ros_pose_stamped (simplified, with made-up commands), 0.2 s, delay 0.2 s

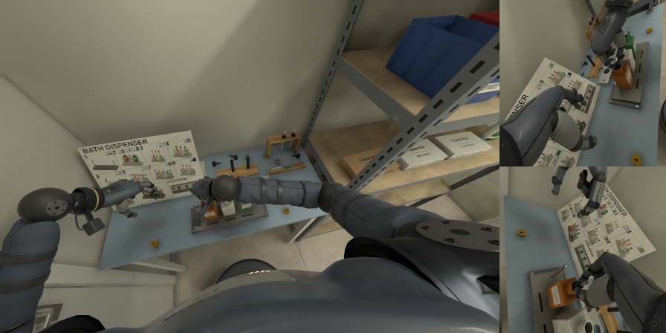R 404 85 158, 4 2 -100, 71 70 4, 2, tips 16 35 124, 16 58 126, 6 45 63, -10 43 56, -22 41 51. L 411 275 216, 0 0 -100, -71 71 0, 62, tips 15 -8 125, 24 -85 125, 6 -85 125, -10 -40 66, -21 -39 60. Base. Camera 120 -17 738, 56 -13 -82, -23 -97 0
right_pose: {position: {x: 0.4042, y: 0.0846, z: 0.1580}, orientation: {x: 0.384, y: 0.923, z: 0.017, w: 0.013}}
right_gripper: {position: 0.0016}
right_thumb: {thumb_x: 0.0157, thumb_y: 0.0349, thumb_z: 0.1244}
right_index: {index_x: 0.0157, index_y: 0.0579, index_z: 0.1258}
right_middle: {middle_x: 0.0065, middle_y: 0.0451, middle_z: 0.0627}
right_ring: {ring_x: -0.0101, ring_y: 0.0431, ring_z: 0.0558}
right_little: {little_x: -0.0219, little_y: 0.0414, little_z: 0.0507}
left_pose: {position: {x: 0.4108, y: 0.2746, z: 0.2159}, orientation: {x: -0.384, y: 0.923, z: -0.002, w: 0.001}}
left_gripper: {position: 0.0618}
left_thumb: {thumb_x: 0.0151, thumb_y: -0.0082, thumb_z: 0.1245}
left_index: {index_x: 0.0242, index_y: -0.0852, index_z: 0.1254}
left_middle: {middle_x: 0.0063, middle_y: -0.0849, middle_z: 0.1252}
left_ring: {ring_x: -0.0103, ring_y: -0.0402, ring_z: 0.0664}
left_little: {little_x: -0.0214, little_y: -0.0391, little_z: 0.0598}
base: {forward: 0.0000, left: 0.0000, turn_left: 0.000}

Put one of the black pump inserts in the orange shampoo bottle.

right_pose: {position: {x: 0.4042, y: 0.0848, z: 0.1556}, orientation: {x: 0.384, y: 0.923, z: 0.018, w: 0.013}}
right_gripper: {position: 0.0043}
right_thumb: {thumb_x: 0.0156, thumb_y: 0.0320, thumb_z: 0.1244}
right_index: {index_x: 0.0157, index_y: 0.0604, index_z: 0.1260}
right_middle: {middle_x: 0.0064, middle_y: 0.0451, middle_z: 0.0626}
right_ring: {ring_x: -0.0104, ring_y: 0.0425, ring_z: 0.0559}
right_little: {little_x: -0.0213, little_y: 0.0409, little_z: 0.0510}
left_pose: {position: {x: 0.4109, y: 0.2746, z: 0.2159}, orientation: {x: -0.384, y: 0.923, z: -0.002, w: 0.001}}
left_gripper: {position: 0.0615}
left_thumb: {thumb_x: 0.0150, thumb_y: -0.0085, thumb_z: 0.1245}
left_index: {index_x: 0.0242, index_y: -0.0860, index_z: 0.1254}
left_middle: {middle_x: 0.0063, middle_y: -0.0848, middle_z: 0.1252}
left_ring: {ring_x: -0.0104, ring_y: -0.0403, ring_z: 0.0658}
left_little: {little_x: -0.0211, little_y: -0.0391, little_z: 0.0600}
